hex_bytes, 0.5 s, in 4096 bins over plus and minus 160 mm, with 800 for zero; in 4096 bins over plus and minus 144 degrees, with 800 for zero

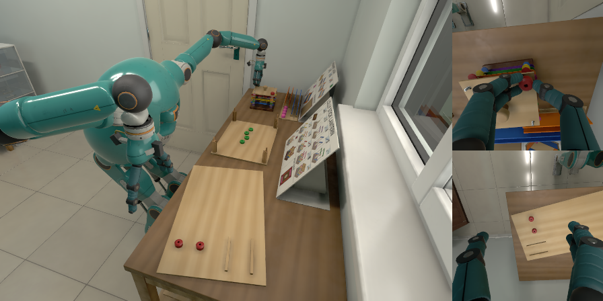R -173 415 443, 0 100 0, 31 0 95, 126, tips 0 -75 146, 12 74 147, -12 74 147. L 222 542 1554, 1 100 -1, 44 0 90, 14, tips 0 16 145, 12 -15 146, -12 -16 146. Base. Camera 666, 2 57 82, 100 -3 0

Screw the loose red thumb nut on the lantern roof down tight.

8008008008008008000008008008008008008008008008007F07FA7FD802800B5CFFF8008348138007E280D8007E3801800800800
